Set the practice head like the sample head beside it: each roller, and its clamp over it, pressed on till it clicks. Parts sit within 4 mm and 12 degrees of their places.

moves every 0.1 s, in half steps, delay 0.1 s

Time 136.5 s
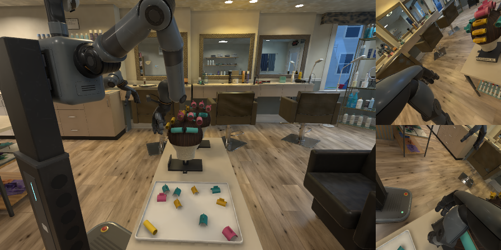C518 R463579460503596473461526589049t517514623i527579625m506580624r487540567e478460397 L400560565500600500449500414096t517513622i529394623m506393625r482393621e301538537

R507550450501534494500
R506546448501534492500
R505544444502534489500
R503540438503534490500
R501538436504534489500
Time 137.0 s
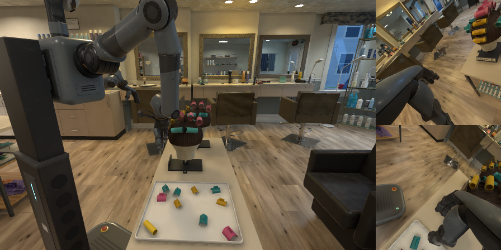C518 R465592446501596473495527596049t517514623i527579625m506580624r487540567e479462396 L400560565500600500449500414096t517513622i529394623m506393625r482393621e301538537

R499534433505534486500
R496532425503534485500
R492528423503532485500
R491528419505532484500
R490528417507530482500
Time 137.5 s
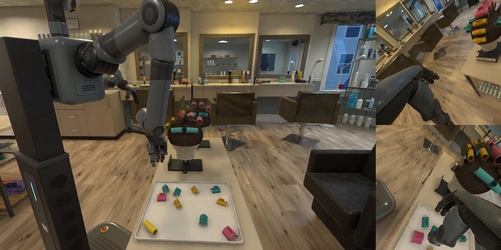C518 R464601426505597477529520593049t517514623i527579625m506580624r487540567e480469393 L400560565500600500449500414096t517513622i529394623m506393625r482393621e301538537

R488530416505530481500
R486532413506530478500
R485534408506528478500
R485540408507526480500
R486548410507526480500
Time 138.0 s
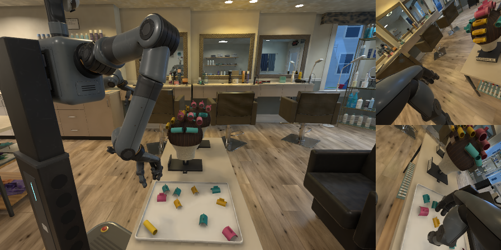C518 R461610401517597481557506582049t517514623i527579625m506580624r487540567e478486383 L400560565500600500449500414096t517513622i529394623m506393625r482393621e301538537

R491556419507522480500
R495558431505518484500
R498554451503512490500
R502542473501506494500
R503522488
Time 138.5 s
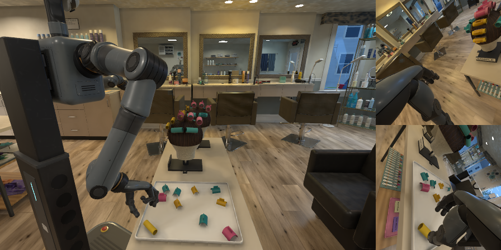C518 R460625383528595483570492571049t517514623i527579625m506580624r487540567e470505375 L400560565500600500449500414096t517513622i529394623m506393625r482393621e301538537

R500506497
hold
hold
R508518497t500503500i500497500m500498500
R514536492499500498500t500505500i500495500m500496500
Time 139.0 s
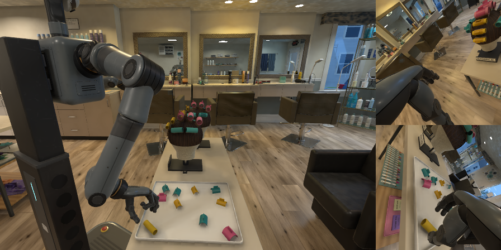C518 R460627382528594483570492571049t517514623i527579625m506580624r487540567e469507374 L400560565500600500449500414096t517513622i529394623m506393625r482393621e301538537

R511540492t500505500i500495500m500496500
R508536494t500504500i499495500m500496500
R505524496t500504500i499495500m500496500
R502514499i499495500m500496500
Rt500504500i499494500m500496500
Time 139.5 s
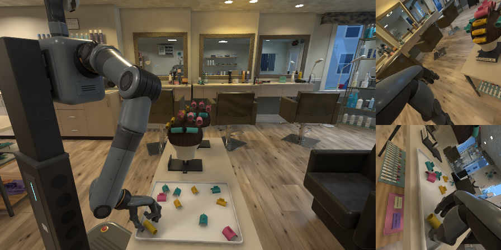C518 R463636380529594482570492571036t517520623i526571625m506573624r487540567e467513374 L400560565500600500449500414096t517513622i529394623m506393625r482393621e301538537

Rt500504500i499494500m500496500
Rt501504500i499494500m500496500
Rt500504500i499494500m500496501
Rt500505500i499494500m500496501
Rt500505500i499494500m500495500
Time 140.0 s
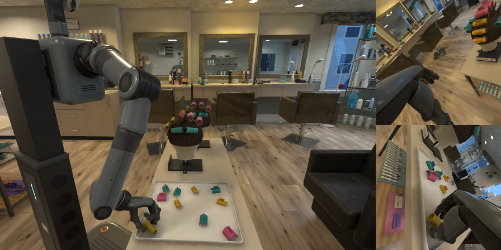C518 R463637380529594482570492571024t516525624i525562625m506567625r487540567e467513374 L400560565500600500449500414096t517513622i529394623m506393625r482393621e301538537

Rt500505500i499493500m500494500
R500498500t501500500i500498499m500494500
R499480498m500495500
R499460498499500498500m500494500
R494450502495492494500m500494500
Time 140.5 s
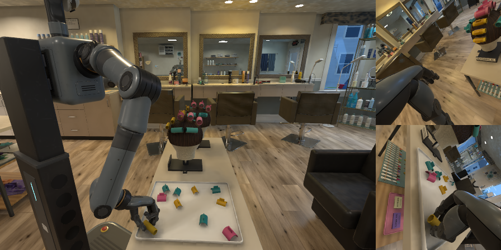C518 R463634380529594482570492571018t517525624i525560625m506560625r487540567e468510374 L401560565500600500449500414096t517513622i529394623m506393625r482393621e301538537

R489450506490484487500t500509498i500497499m500497498
R482456509485480481500t501522494i499490497m500493495r500500498
R477466515483478478500t503534488i499484494m500488492r500500497
R475474519481476479500t504535486i499482493m500484492
R474480522481476479500t505534486i498481492m500484492r500500497
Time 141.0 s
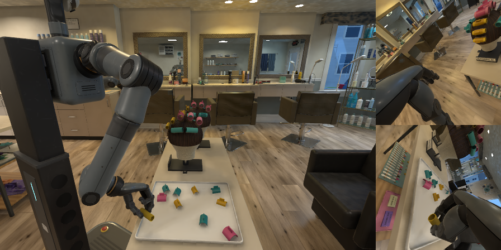C518 R460622382544587478558491581014t516528623i525559625m506558624r487540565e468506373 L400560565500600500449500414096t517513622i529394623m506393625r482393621e301538537

R477484525480478480500r500500497
R479486531480478480500i498480492m500483491r500500497
R481488535478478481500r500500497
R482492536478478481500
R485494537478478481500r500501497
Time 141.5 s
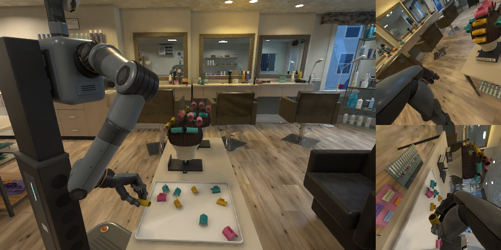C518 R454617391567570474536501593013t516529623i525560625m506558625r487540560e465512372 L400560565500600500449500414096t517513622i529394623m506393625r482393621e301538537

R486494538475478481500
R487496543474480482500
R490500546475480484500t506533486i498480491r500501499
R492500546475480484500
R494500548475480484500
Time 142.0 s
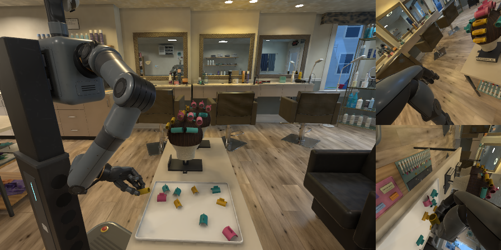C518 R451615401581552474520517597013t516529623i525560625m506558625r487541557e463518373 L400560565500600500449500414096t517513622i529394623m506393625r482393621e301538537

R493500550473480485500
R496500551473480485500
R498500554472482483500
R498502557471482485500
R499502561470482487500
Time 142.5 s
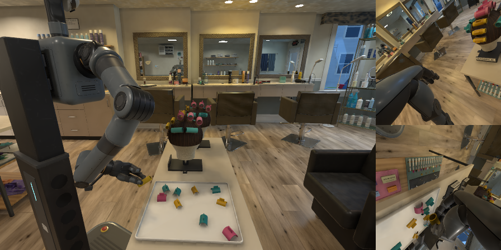C518 R450615417593530480506542591013t516529623i525559625m506558625r487542557e461528377 L400560565500600500449500414096t517513622i529394623m506393625r482393621e301538537

R502502562472482486500e501534527
R503500563472482486500e501534532
R504500568470484487500
R506500574469484489500
R508500580469482489500
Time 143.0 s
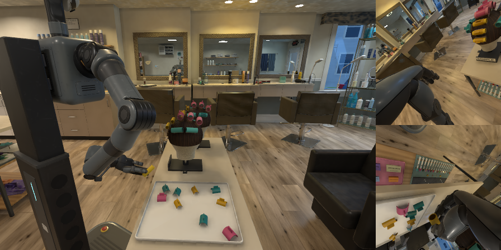C518 R450614435598513489500565576013t516529623i525559625m506558625r487542557e460538385 L401560565500600500449500414096t517513622i529394623m506393625r482393621e301537537

R509498584470482490500
R511494587471482492500
R513490593471482495500t507533486m500484491r500501499e513524550
R514488597470480497500e517520555
R514482597473478501500e519514551
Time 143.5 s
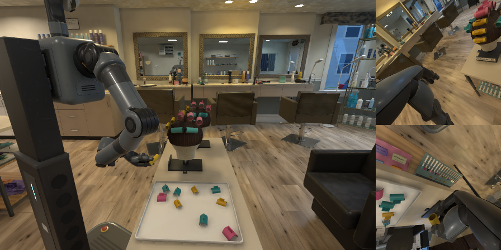C518 R453612461600504504494585553013t517529623i525559625m506557625r486543557e462546399 L400560565500600500449500414096t517513622i529394623m506393625r482393621e301537537

R514474595474478505500e524506547
R514466587473476508500
R514460577474476509500
R509454564476476511500
R509446551477476513500
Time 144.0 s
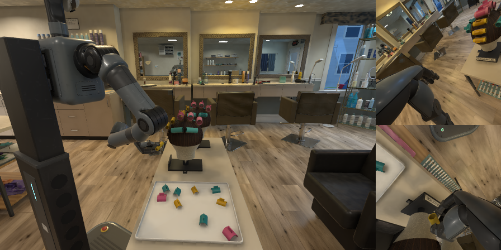C518 R456604485596513524480594527013t517529623i525560625m506557624r486543556e469544410 L400560565500600500449500414096t517513622i529394623m506393625r482393621e301538537

R510436533478476514500
R511432514478480514500
R518444501482484509500
R527464492490486503500
R520484493
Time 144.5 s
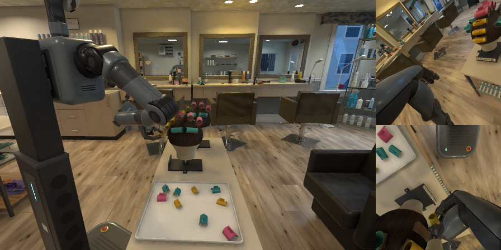C518 R459590492588529537467594504013t517529623i525560625m506557624r486543556e477536410 L400560565500600500449500414096t517513622i529394623m506393625r482393621e301538537

hold
R500500500499500498500
hold
hold
R501502494500488500500
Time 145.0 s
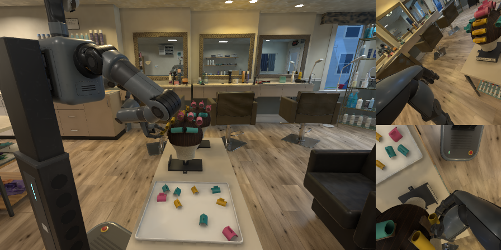C518 R461588491587530539467594501013t517529623i525560625m506557624r486543556e479532408 L400560565500600500449500414096t517513622i529394623m506393625r482393621e301538537

R501504492500478500500t505533486i498479490m500485492
R507502492500480500500
R512502496500488500500
R514502499
R516502501
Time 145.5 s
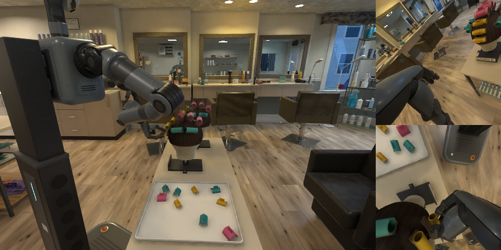C518 R463588490581530550467594497013t517529623i525559625m506557624r486543556e482526405 L400560565500600500449500414096t517513622i529394623m506393625r482393621e301538537

R517502499
R520502497
R516502498
R519502498500502497500
R523502497
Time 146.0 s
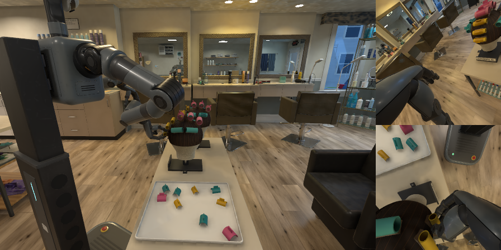C518 R465589490580530551467594497013t516529623i525560625m506558624r486543556e483523403 L400560565500600500449500414096t517513622i529394623m506393625r482393621e301538537

R529502495498504497500
Rt505534485i498481492m500484491 L506500498
L509500498
R518502497500502497500
R506502498500502500500
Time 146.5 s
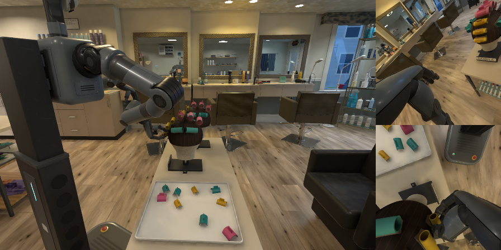C518 R466589490581530551467594497013t515531623i525561625m506559624r486543556e483523403 L400560565501600500449500414096t517513622i529394623m506393625r482393621e301538537

R500502500 L506500498
R494500499500500500500
R494500499
L497500500
hold
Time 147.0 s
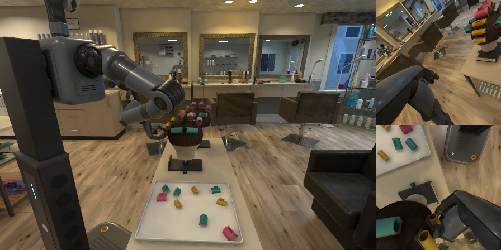C518 R465589490581530551467594497013t515530623i525560625m506559624r486543556e482524403 L401560565500600500448500414096t517513622i529394623m506393625r482393621e301538537

R494500499 L496500501
hold
Rt504525491i499485495m500487495
R497500500t501509498i500495499m500496499 L499498498
Rt500499500i500501500m500501500
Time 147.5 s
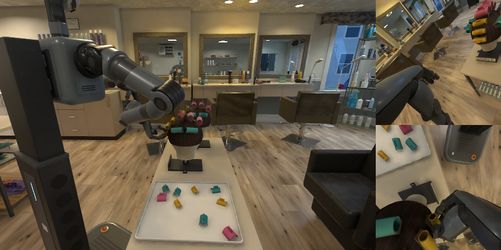C518 R465589490581530550467594497013t516530623i525561625m506558624r486543556e482524404 L401560565500600500449500414096t517513622i529394623m506393625r482393621e301538537

R499500498i500501500m500502500 L502500499
R497500500t500499499i500502499m500503499
R478498501t500499499i500502499m500503499
R457496503501500502500t500496500i501506500m500507500r500499502
R449500506507504510500t500493500i501509500m500510500r500499505
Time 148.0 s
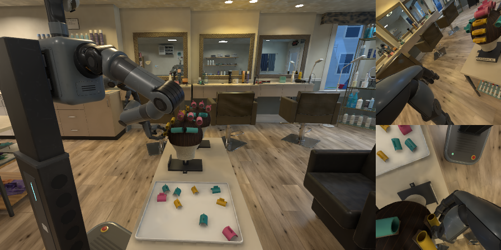C518 R463589490581530551467594497018t516527623i525563625m506561624r486543556e482525404 L401560565500600500449500414096t517513622i529394623m506393625r482393621e301538537

R452510509515508519500t501495501m500508501r500499505
R469524509517508525500r500499505
R488536504517506529500m500502500r500499505e503482480
R500540497517504532500t500501500m500501500r500499505
R506542491515502533500 L500500500
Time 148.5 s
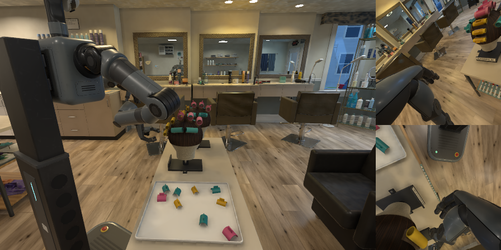C518 R453595492576540551448585512034t517521624i526572625m506571625r487541564e479527401 L400560565500600500449500414096t517513622i529394623m506393625r482393621e301538537

R510542480513502533500
R514540472510502536500
R522540463508502537500
R527536457505502536500
R532532446502500536500
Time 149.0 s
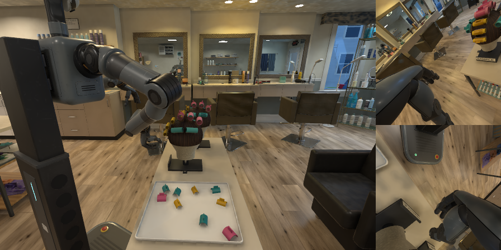C518 R456605486563556553426564521033t517522624i526572625m506571625r487541566e481516393 L400560565500600500449500414096t517513622i529394623m506393625r482393621e301538537

R537528439500500536500
R539524430495498536500
R542518423492496536500
R545516418491494534500
R547512414490492533500
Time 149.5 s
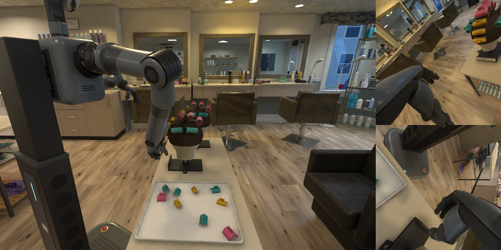C518 R465613468540576551409536519033t517522624i526572625m506571625r487541566e481500386 L400560565500600500449500414096t517513622i529394623m506393625r482393621e301538537

R549508410485492534500
R550504411484494532500
R551504416481494532500
R552508420480496530500
R553518432480500530500
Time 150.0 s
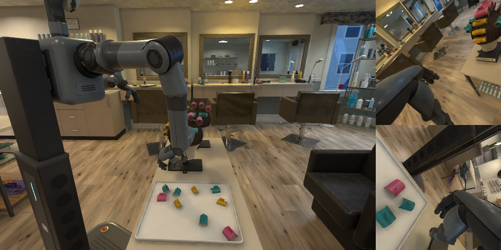C518 R479616443511590542401508510033t517522624i526572625m506571625r487541566e483492389 L400560565500600500449500414096t517513622i529394623m506393625r482393621e301538537

R550528444481502527500
R535534463485502519500
R517536479490502510500
R503524490
R499506498
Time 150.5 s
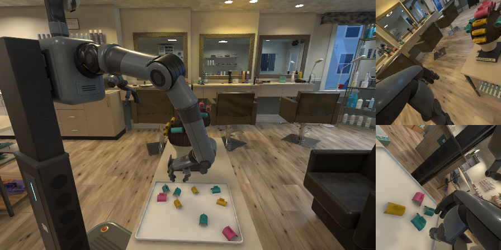C518 R489624430492596528401488512033t517522624i526572625m506571625r487541566e483505392 L401560565500600500449500414096t517513622i529394623m506393625r482393621e301538537

hold
R500500500500500500500
hold
hold
R492516496t500503500i500497500m500497500
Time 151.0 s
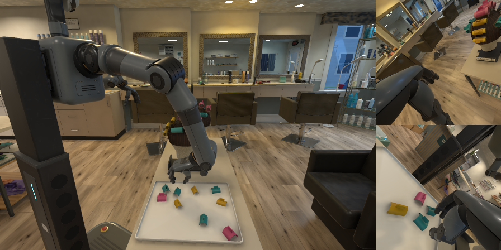C518 R489625429492596527401488512033t517522624i526572625m506571625r487541566e483506392 L400560565500600500449500414096t517513622i529394623m506393625r482393621e301538537

R486532491t500505500i500495500m500495500
R486536491500502500500m500495500
R491532492t500504500i500495500m500495500
R495524494t500504500i500495500m500495500
R496512498i500495500m500495500
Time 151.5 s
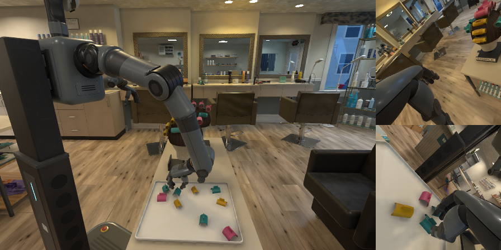C518 R487633427492596527402488513022t517527624i525566625m506565625r487541566e481513392 L400560565500600500449500414096t517513622i529394623m506393625r482393621e301538537

R500504500t500504500i500495500m500495500
Rt500504500i500495500m500495500
Rt500504500i500495500m500495500
Rt500504500i499495500m500495500
Rt500504500i499494500m500494500
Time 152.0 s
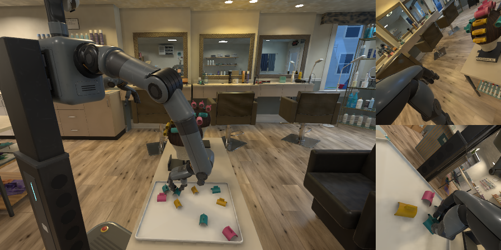C518 R487634427492596527401488513009t517533624i525559625m506558625r487541566e481514392 L400560565500600500449500414096t517513622i529394623m506393625r482393621e301538537

Rt500505500i499494500m500494500
Rt500505500
R500496500t501504499i500497499m500498499
R500478500t501511496i500494497m500495497r500500498
R497458500503502500500t502518493i499491496m500492495r500500497
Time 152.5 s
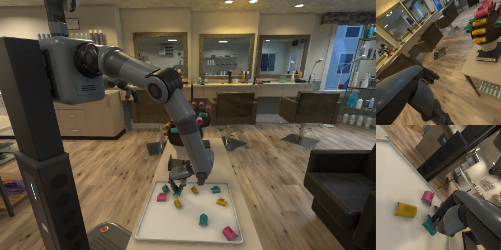C518 R487633427492596527401488513001t517536624i524554625m506553625r487541566e482511392 L400560565500600500449500414096t517513622i529394623m506393625r482393621e301538537

R498438497511512504500t502519492i499490496m500491495
R496426495520524507500t502519493i499489496m500490495r500500497
R496424495524528509500r500500497
R496424495524528512500
R498426497524528512500m500491495r500500497
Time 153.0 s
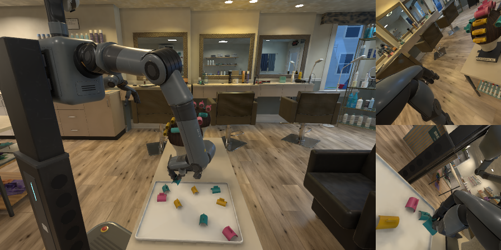C518 R486616427493591540405482525000t516537623i524553625m506552625r487541562e481498386 L400560565500600500449500414096t517513622i529394623m506393625r482393621e301538537

R496430498524528512500
R494432502525526513500
R495434506525526513500r500501498
R494438509525528513500
R494442515525528513500
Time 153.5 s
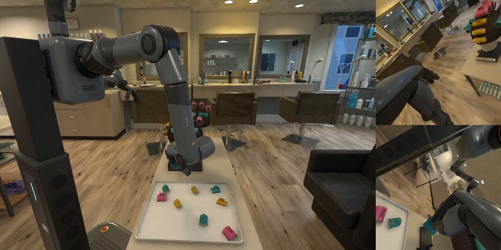C518 R484595428496578562419461543000t516537623i524553625m506552625r487541558e480482386 L400560565500600500449500414096t517513622i529394623m506393625r482393621e301538537

R492450526525528513500r500501499
R493456533526528511500
R492464536524528509500
R490470540523528510500
R489476541523528510500
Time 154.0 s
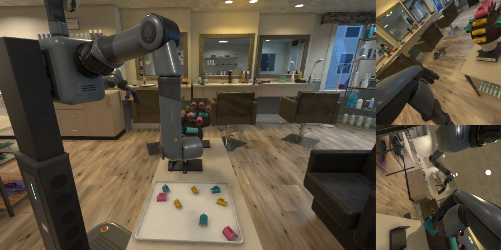C518 R482582437506562578437442552000t516537623i524553625m506552625r486542557e480479387 L400560565500600500449500414096t517513622i529394623m506393625r482393621e301538537

R489478538524528509500
R491480537523530510500
R491482537522530509500
R491486537520530507500
R492486536522530509500
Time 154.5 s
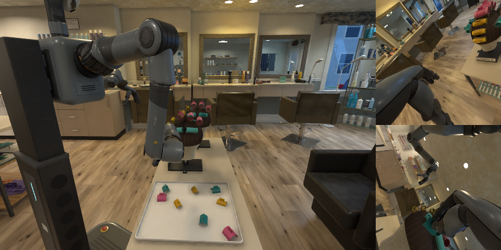C518 R480576448525546585458426552000t516537623i524553625m506552625r486542557e479484384 L400560565500600500449500414096t517513622i529394623m506393625r482393621e301538537

R494486535520530510500e498526491
R494488535519532508500
R494492535519532508500
R497496532517530509500
R501498534515524506500
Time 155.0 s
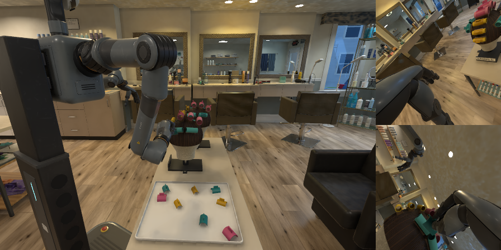C518 R479572456544534583478414547000t516537623i524553625m506552625r486542557e478492381 L400560565500600500449500414096t517513622i529394623m506393625r482393621e301537536

R504504535512520506500
R503504523
hold
R500500500
R500500500500500500500t503520493r500501499
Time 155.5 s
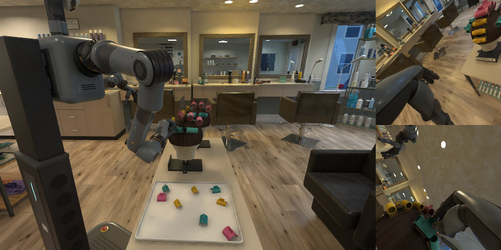C518 R480573463555529579488410542000t516537623i524553625m506552625r486542557e476500380 L400560565500600500449500414096t517513622i529394623m506393625r482393621e301537536

hold
R503502508497500502500
R509504516494498505500
R509506518
R509508518
R509508518
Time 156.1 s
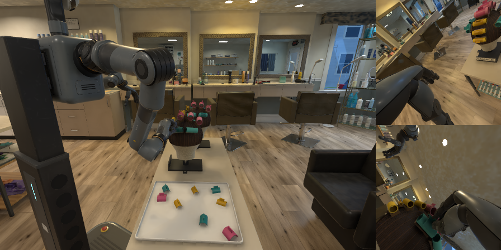C518 R482574466553532578490411544000t517537624i524553625m506552625r486543556e476501381 L400560565500600500449500414096t517513622i529394623m506393625r482393621e301537536

R509506521
R512506526
R515508533
R517510532
R515508529 L504506512
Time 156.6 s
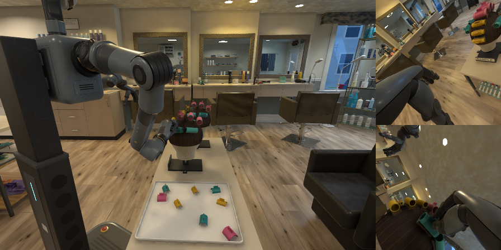C518 R482575468554532578490410543000t516537624i524553625m506551624r486543556e476503381 L400559563501600500448501414096t517513622i529394623m506393625r482393621e301537536

R510504520
R506502508
R501498502
R499496496 L504502505
R499496496 L503500500
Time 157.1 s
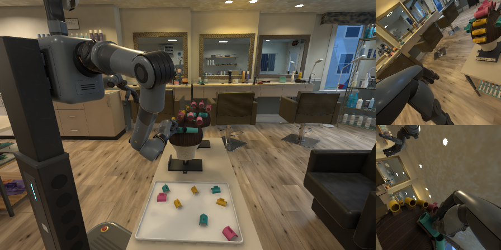C518 R482575468553533578490411544000t516537624i524553625m506552624r486543556e476501381 L400560565500600500449500414096t517513622i529394623m506393625r482393621e300537536

hold
R498496497 L500500497
R499496496500502500500 L502500499
hold
hold
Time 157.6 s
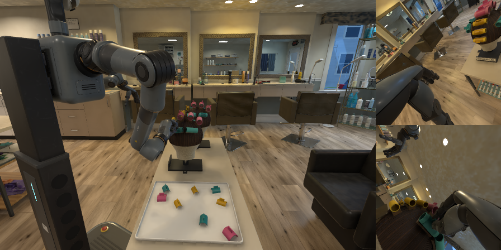C518 R482574467553533578490411544000t517537624i524553625m506552624r486543556e476501381 L401560565500600500449500414096t517513622i529394623m506393625r482393621e301537536

R499498496t501515495i499492497m500493497
R498496494t500505499i500497499m500498499
R491488479t500499500i500501500m500501500 L498498497
R485480461499498498500t500499500
R480482455497486492500t500499500i500502500m500503500 L497500500
